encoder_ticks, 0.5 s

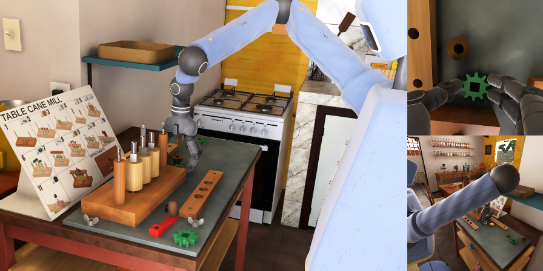R joints 126 23 -122 115 -62 23 -16, 676 -57 34, -1 0 -100, -97 -24 1, 44, tips 0 -34 176, 15 31 177, -15 34 178. Torso joints 511. Base. Camera -29 1018 573, 47 -82 -32, -85 -52 6
3478,2308,662,3353,1345,2312,1868,44,0,-34,176,15,31,177,-15,34,178,511,0,0,2048

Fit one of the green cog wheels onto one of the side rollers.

3560,2303,704,3344,1307,2405,1856,29,0,-23,174,15,27,176,-15,22,176,510,0,0,2048
